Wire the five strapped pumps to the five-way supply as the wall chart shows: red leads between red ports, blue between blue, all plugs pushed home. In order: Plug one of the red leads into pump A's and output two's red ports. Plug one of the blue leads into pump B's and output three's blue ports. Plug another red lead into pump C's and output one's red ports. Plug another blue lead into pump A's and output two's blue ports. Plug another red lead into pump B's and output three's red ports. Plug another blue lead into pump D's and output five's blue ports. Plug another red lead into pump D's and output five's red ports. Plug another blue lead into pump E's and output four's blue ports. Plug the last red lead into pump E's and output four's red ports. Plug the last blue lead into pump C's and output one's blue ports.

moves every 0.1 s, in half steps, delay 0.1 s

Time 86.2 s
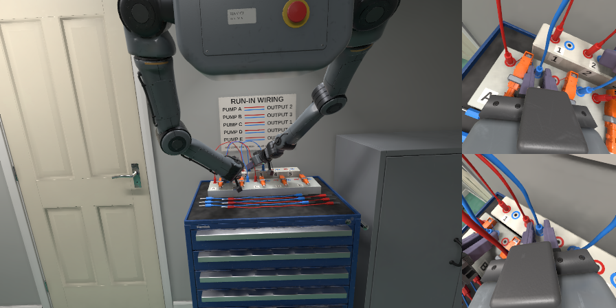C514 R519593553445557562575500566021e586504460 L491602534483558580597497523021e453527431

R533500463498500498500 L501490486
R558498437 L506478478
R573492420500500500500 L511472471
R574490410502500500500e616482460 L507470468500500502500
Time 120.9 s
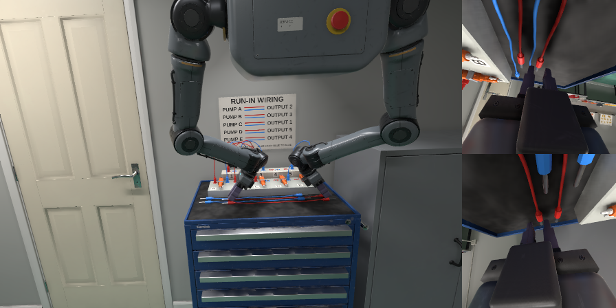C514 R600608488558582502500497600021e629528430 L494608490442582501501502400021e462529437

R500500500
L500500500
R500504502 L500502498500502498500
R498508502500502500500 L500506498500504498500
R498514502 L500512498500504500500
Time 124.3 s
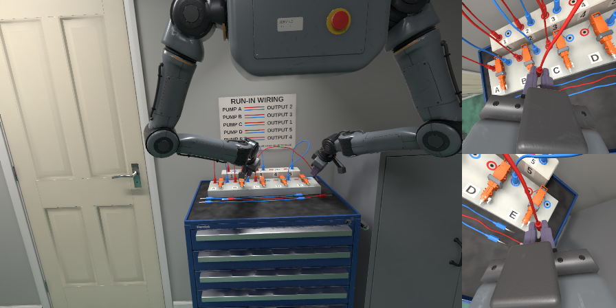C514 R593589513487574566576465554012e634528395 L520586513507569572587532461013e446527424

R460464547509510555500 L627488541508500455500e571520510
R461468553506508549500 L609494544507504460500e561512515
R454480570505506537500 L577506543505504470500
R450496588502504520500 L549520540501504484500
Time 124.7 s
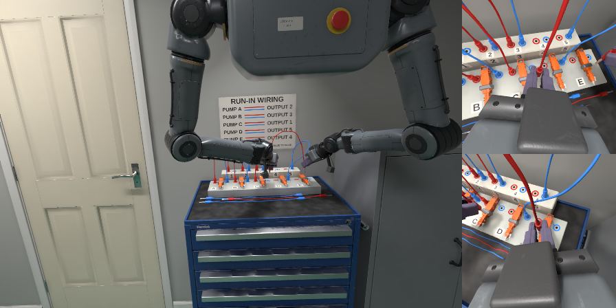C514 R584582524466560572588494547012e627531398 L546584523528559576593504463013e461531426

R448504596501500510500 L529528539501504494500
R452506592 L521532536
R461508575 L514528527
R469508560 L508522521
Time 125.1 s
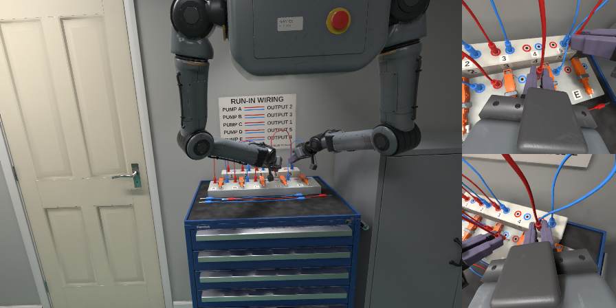C514 R573583545462556573589500546012e618533417 L552590531532557576592500462013e470532431

R481506536 L505514512
R493500515
L502502498
hold
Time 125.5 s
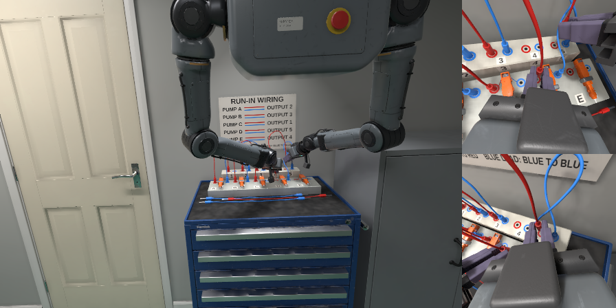C514 R570584551462557573589500546012e614532427 L553592533532557576592500461013e473531434

hold
hold
hold
hold
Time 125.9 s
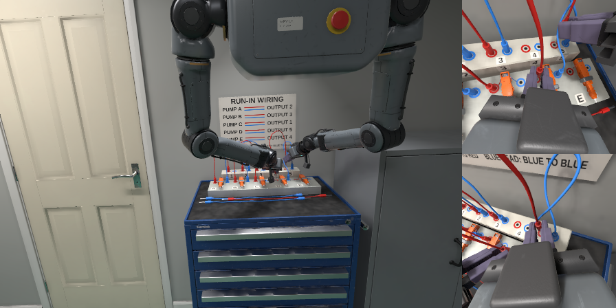C514 R570584551462557573589500546012e614532427 L553592533532557576592500461013e473531434

hold
hold
R500506500500502500500 L500504500
R500512500 L502510500
R500516498 L502516500
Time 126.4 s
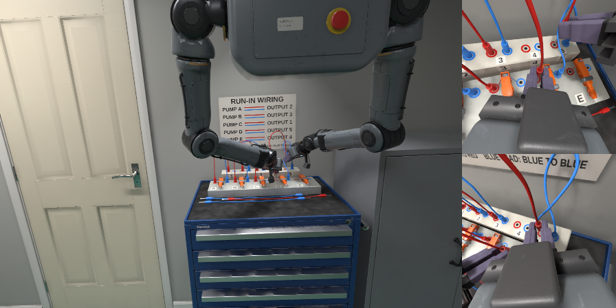C514 R570584551462557573589500546012e614532427 L553593533532557576592500461013e473531434

R502518500500500498500 L500518500
R500512500 L498512500
L500504500
hold
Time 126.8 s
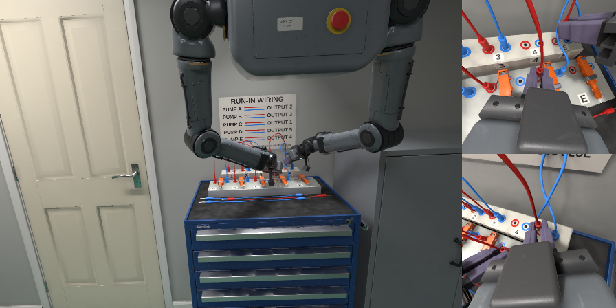C514 R570587551463557573589499545012e613532427 L553596533532557576592500461013e475531434

hold
R502514498498500500500 L500512498498500500500
R502526496 L500526498
R502532496498500498500 L498532498498500502500
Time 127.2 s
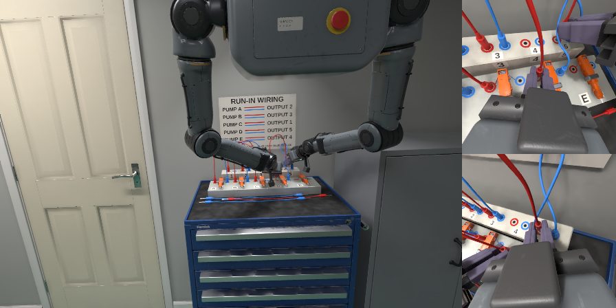C514 R570589551463557573589500545012e613532427 L553598533532557575592499461013e476531434

R502538496496500498500 L498536496
R503538492494500497500 L497538492494500501500
R505534490492500495500 L497538492492500503500
R505528490 L497526492
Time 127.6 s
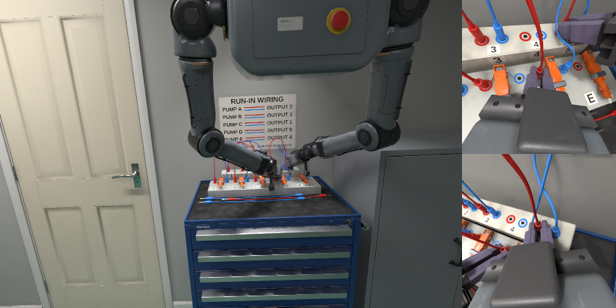C514 R570593552462557573589500546012e612532429 L553602533532557576592499462013e478531434

R505526490
R503516492496502498500 L498516496496502502500
R502508496498502500500 L500506498498502502500
R502506496 L500504498500500502500
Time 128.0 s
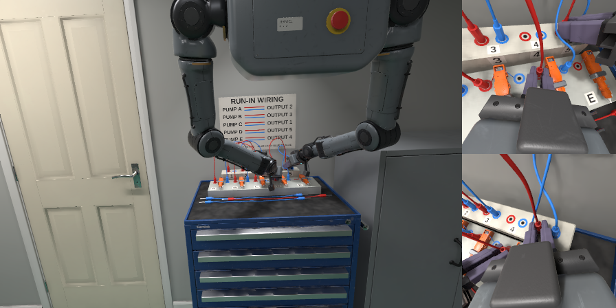C514 R570593552463556574589500546012e612532429 L553602533532557576592500461012e478531434

R502506496498500498500
hold
L500504500498500500500
hold
hold
R500500498500500500500 L500500498500500500500
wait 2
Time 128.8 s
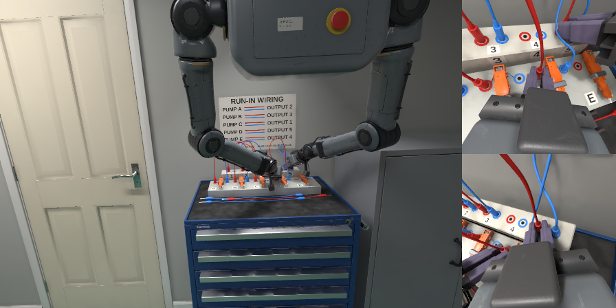C514 R570593552462556574589500546012e612532429 L553602533532557576592500461013e478531434

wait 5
R500500500500500500515 L500500500500500500514
R500500500500500500509 L500500500500500500509
hold
hold
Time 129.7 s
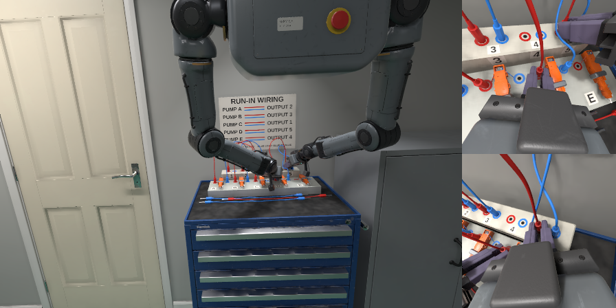C514 R570593552462556574589500546012e612532429 L553602533532557576592500461013e478531435

hold
hold
hold
R510500481498500500500 L497496492
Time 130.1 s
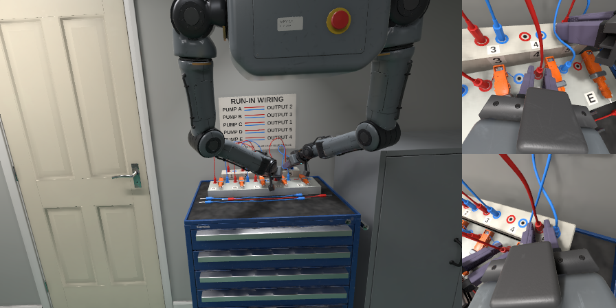C514 R570593552462556574589500546021e612532429 L553602533532557576592500461022e478531434

R524500452 L493488483
R536498427 L490482473498500500500
R541492417 L487476469
R544492413500500496500 L483472468500500504500
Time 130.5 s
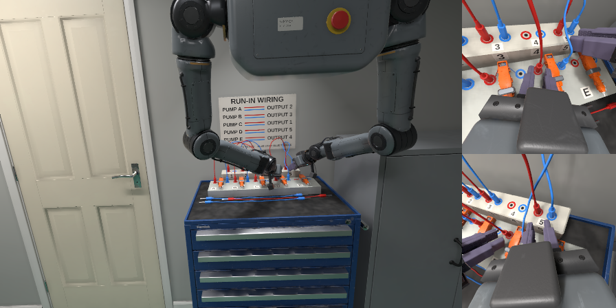C514 R576592540463557573589500546021e617533419 L551598529532557575592499461022e475532432

R542492411499498492500 L479472464499500510500
R531498420498494480500 L467478465496500526500
R515504437495488465500 L453490468490500543500
R500510454492484453500 L436496472487504553500
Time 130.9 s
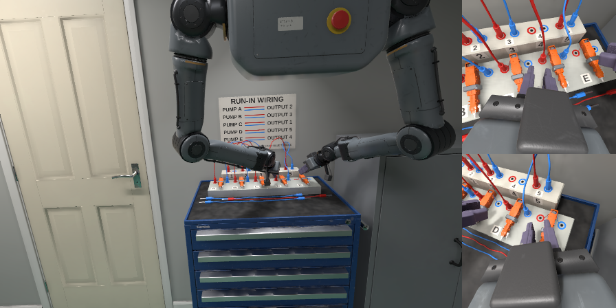C514 R584591521468563571587490549021e626532401 L545593521523564574591512461022e467532426

R493514461491482447500 L426502472483508559500e473488532
R489516463487482445500 L418506469477512560500
R489514465485482444500 L416508471475514558500
R487514467481482446500 L414510470471518554500
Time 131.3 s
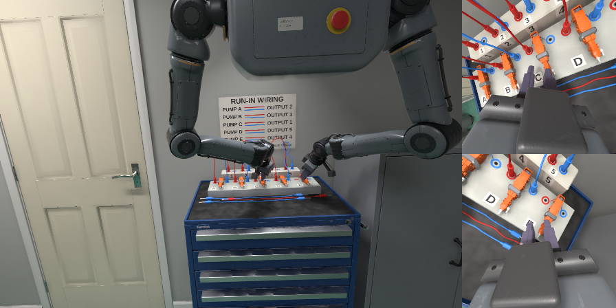C514 R582594512487578562569463562021e629530399 L528594514497578562575542450022e460530431

R487516467478482448500 L410512470467520551500
R487516469474482450500 L406512472464522547500
R489518469470482449500 L406514470460524543500
R486518471468482453500 L404516470458526541500
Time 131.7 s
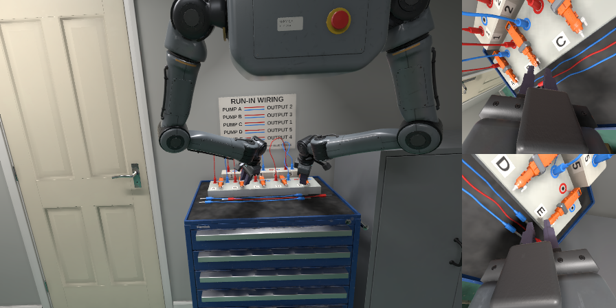C514 R579598504512588546541453578021e631530412 L509596507475587544547550427022e452526436

R488516471464484455500 L402518469457526538500
R488516473460484456500 L400520469455526534500
R486514477457484458500 L398520467453526532500
R486516477455486462500 L404522470455524530500
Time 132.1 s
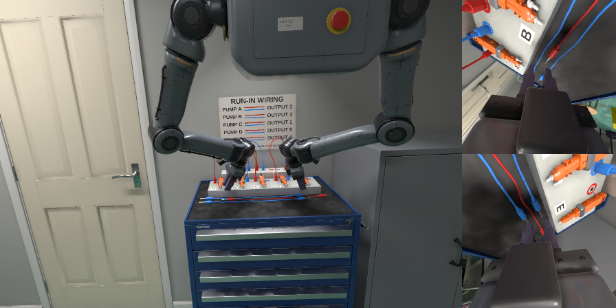C514 R577602497538589524516468593021e626528432 L487600500457588521518530406022e447526431

R488520479455488468500 L412526474460522527500
R489522483464492477500 L433526480468516519500
R493524489479496486500 L461528487481508510500
R498520496491498493500 L484522495492504505500
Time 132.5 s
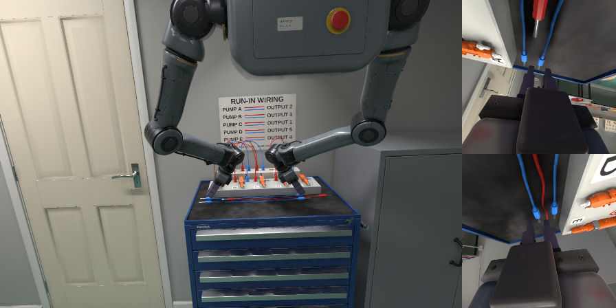C514 R574606493556583503504494600021e610529440 L469606495444583504500505400022e446526429

hold
hold
hold
R500502500 L500502500
R500514498498498500500 L500514500
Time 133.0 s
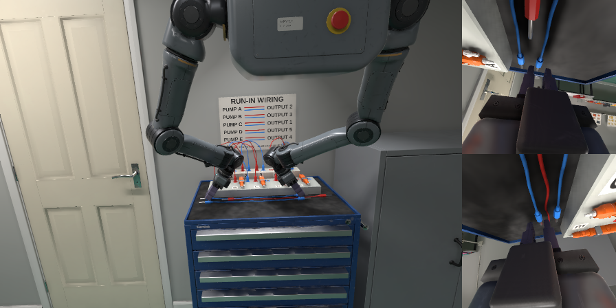C514 R574608493558582501503497600021e607529440 L468608494443582503499503400022e447526429

R500526498 L502526500500498498500
R500524496 L500524500
R500516496 L500518500
R498508496
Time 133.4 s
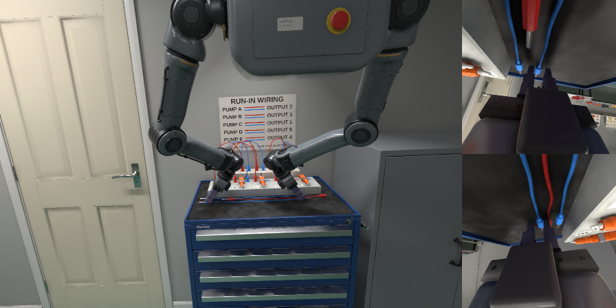C514 R574612492558582501502498600021e604529439 L468612494443582502500503400022e449527429

hold
L500502498
hold
R500500500500500500479 L498502498500500500479
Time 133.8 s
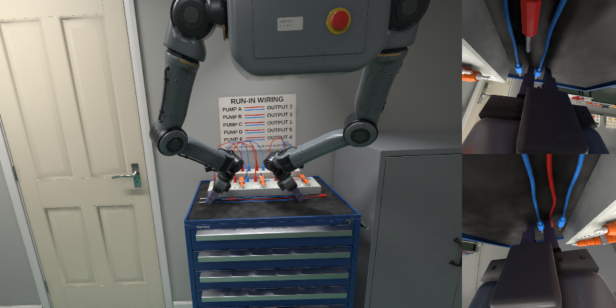C514 R574613492558582501502498600021e604529439 L468613494443582503500503400021e449527430

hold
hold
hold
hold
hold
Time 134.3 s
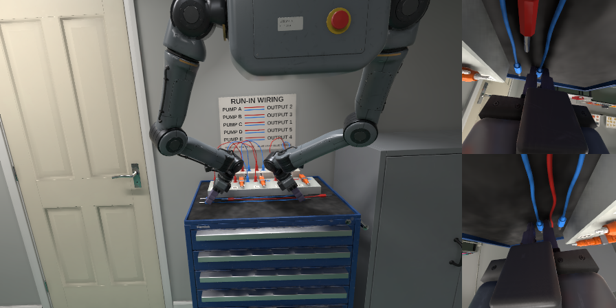C514 R574613492558582501502498600014e604529439 L468613494443582502500502400013e449527429

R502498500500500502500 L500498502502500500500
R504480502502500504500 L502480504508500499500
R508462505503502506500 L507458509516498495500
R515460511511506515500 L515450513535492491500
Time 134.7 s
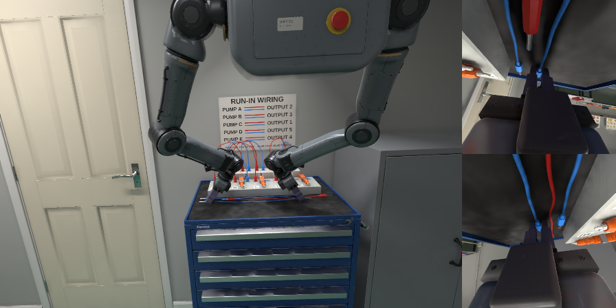C514 R574611492556583501502497600013e606529439 L469611494444582505500505400013e448526429

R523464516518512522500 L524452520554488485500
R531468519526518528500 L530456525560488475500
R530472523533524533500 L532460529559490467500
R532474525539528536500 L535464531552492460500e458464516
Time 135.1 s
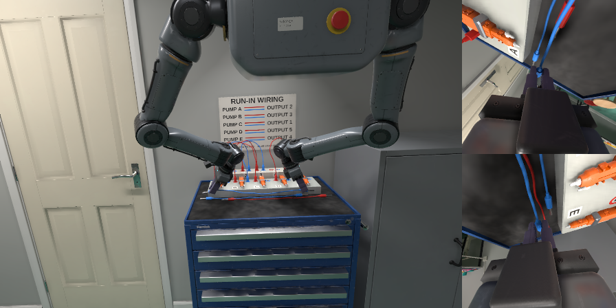C514 R579603495542590508512485598014e619530433 L474601499453582531510540409013e434519431

R530474527545532538500 L537466531544492458500
R530474527547536540500 L545470532536494453500
R527474530549538540500 L551470535530498450500
R525476534549538542500 L561472535525500446500e489502467
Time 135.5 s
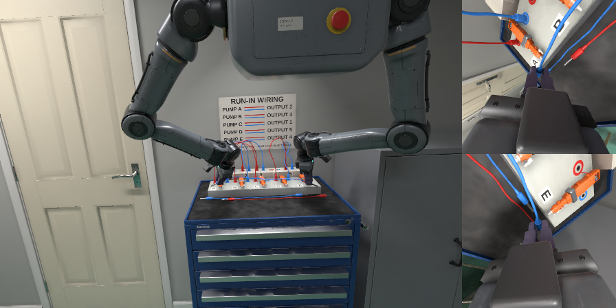C514 R586597501519593531543464583013e627531414 L483593506477579557533562429013e427514431

R525476536546538544500 L575472537517500443500e496504476
R527476538542534548500 L591474534509502441500e507510485
R527474540538530549500 L606476533503504438500e518516496
R523474540534526553500 L613478534499506438500e530522507
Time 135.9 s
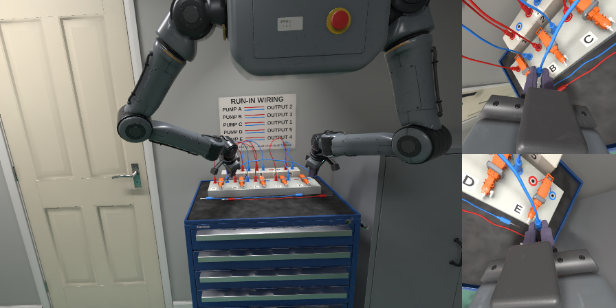C514 R592591510502581559576461551013e616532392 L499587514509573568559551437013e427515425

R520476542527518555500 L615478534493506437500e539524515
R516480544520508550500 L613482540489506441500
R512486545514502545500 L610486550486504449500
R502502544507500533500 L606494569489504465500
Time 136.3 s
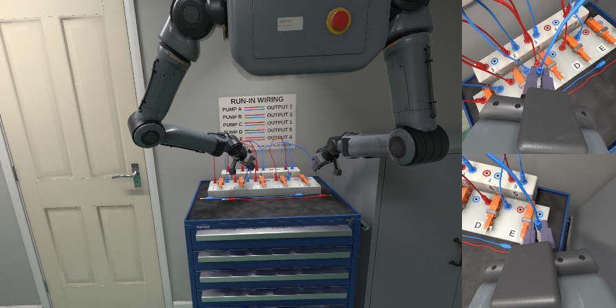C514 R597585519484564575593486533013e611532389 L524582522544562565573517434013e435520429

R494518542502498518500 L603504587494502481500
R489526539 L592508592497500492500
R489530533 L583510585
R490528525500500500500 L566510572
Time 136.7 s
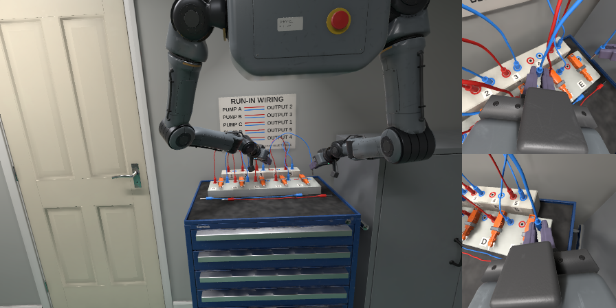C514 R597588528473558577594500533013e612534399 L547582540556556561574500432013e456525443

R492520519 L551506555
R495510510 L528504528
hold
R498502500
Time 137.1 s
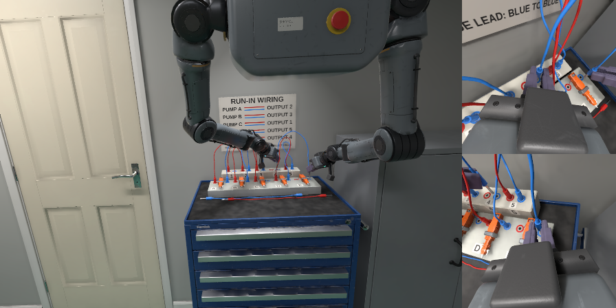C514 R595592533473558577594500533013e611535405 L558583552556557561574500432013e472522454

L500500500
hold
hold
hold
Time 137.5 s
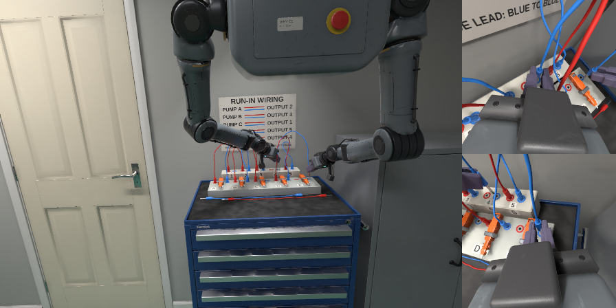C514 R595593533473558577594500533013e611535405 L558583552556557561574500432013e472522454

hold
hold
R500504498502502502500 L500506500
R500510496504502504500 L500512498500502500500
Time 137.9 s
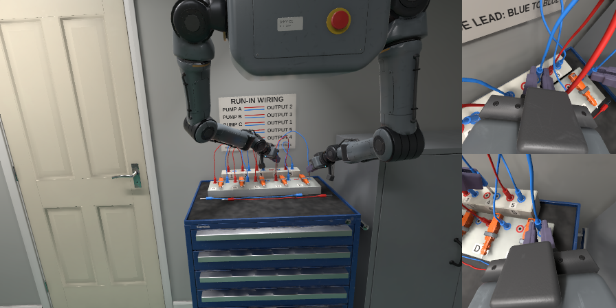C514 R595593533473558577594500533013e611535405 L558583552556557561574500432013e472522454

R500516496504502504500 L500518498
R502518498 L500520500
R500512500 L500512500
R500512496
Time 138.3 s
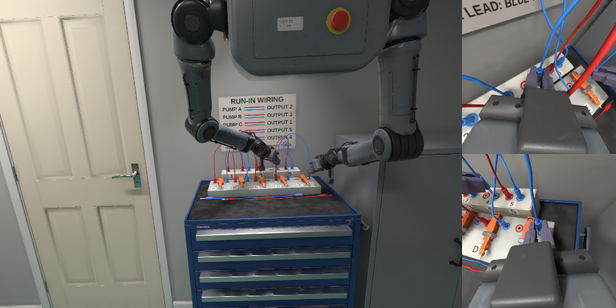C514 R595595533473554579595502532013e611535405 L559587552557557560573500432013e473522454

hold
hold
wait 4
R500504496
R500494496
